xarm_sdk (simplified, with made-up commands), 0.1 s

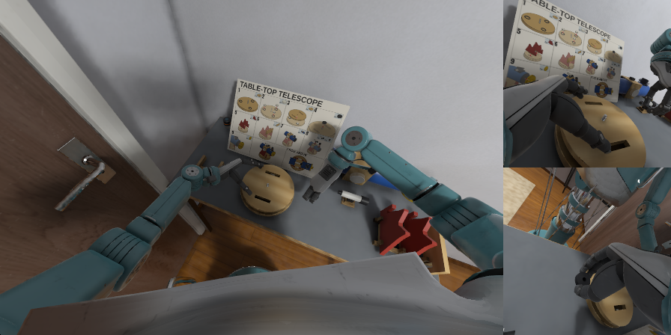R 366 -256 89, 0 1 -100, -50 87 1, 24, tips 16 26 124, 24 65 125, 6 66 125. L 465 -64 75, -38 -80 -46, -88 46 -7, 96, tips 15 13 123, 24 -106 124, 6 -106 126. Base. Camera 130 -9 654, 55 -7 -83, -13 -99 0
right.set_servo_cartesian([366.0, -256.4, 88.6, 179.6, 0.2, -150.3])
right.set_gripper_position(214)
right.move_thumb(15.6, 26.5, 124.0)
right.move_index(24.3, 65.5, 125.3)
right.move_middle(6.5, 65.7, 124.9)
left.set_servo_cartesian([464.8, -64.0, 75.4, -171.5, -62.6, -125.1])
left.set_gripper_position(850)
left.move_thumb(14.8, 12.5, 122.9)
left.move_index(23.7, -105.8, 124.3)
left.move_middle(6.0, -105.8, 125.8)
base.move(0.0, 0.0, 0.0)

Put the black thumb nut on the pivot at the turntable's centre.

right.set_servo_cartesian([401.7, -217.3, 98.3, 179.6, 0.1, -125.4])
right.set_gripper_position(82)
right.move_thumb(16.3, 39.8, 120.6)
right.move_index(23.0, 58.7, 123.5)
right.move_middle(6.3, 58.2, 122.3)
left.set_servo_cartesian([464.7, -63.8, 75.6, -171.4, -62.6, -125.2])
left.move_thumb(14.8, 12.7, 123.0)
left.move_index(23.8, -105.9, 124.4)
left.move_middle(6.0, -106.0, 125.8)
base.move(0.0, 0.1, 0.0)
